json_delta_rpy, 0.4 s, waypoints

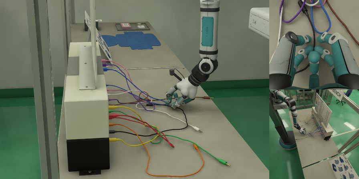R 357 -404 13, 51 -29 -81, -86 -19 -47, 20, tips 0 -24 147, 23 -8 147, 4 8 143, 13 -17 93, -9 -3 143. Base. Camera 728 1259 716, -11 -93 -35, -99 12 0

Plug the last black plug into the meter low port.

{"arm": {"position": {"x": -4.2, "y": 1.4, "z": -1.5}, "rotation": {"roll": 0.0, "pitch": 0.1, "yaw": 0.0}, "grip": 0.15, "thumb": {"thumb_x": 0.0, "thumb_y": -0.2, "thumb_z": 0.1}, "index": {"index_x": 0.1, "index_y": 0.0, "index_z": 0.0}, "middle": {"middle_x": 3.1, "middle_y": 3.2, "middle_z": 2.5}, "ring": {"ring_x": -0.3, "ring_y": -0.2, "ring_z": 0.3}, "little": {"little_x": -7.2, "little_y": -2.0, "little_z": 4.7}}, "base": {"forward": 0.0, "left": 0.1, "turn_left": 0.0}}
